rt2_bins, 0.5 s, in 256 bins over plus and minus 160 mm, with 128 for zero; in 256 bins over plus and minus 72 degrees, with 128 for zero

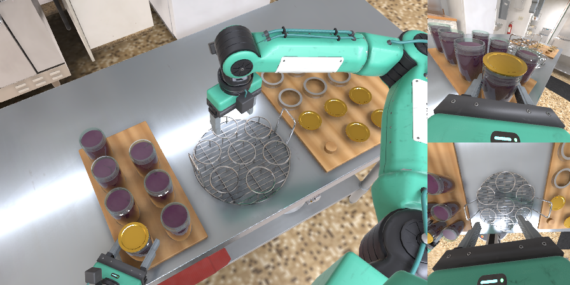R 480 -341 212, 1 1 -100, -22 -98 -1, 85. L 491 -21 52, 33 -91 -24, -94 -34 0, 65. Base. Camera 194 31 882, 35 -38 -86, -75 -66 -2

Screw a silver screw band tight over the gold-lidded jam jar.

0 127 33 128 128 129 103 59 128 128 128 128 128 128 139 128 128 128
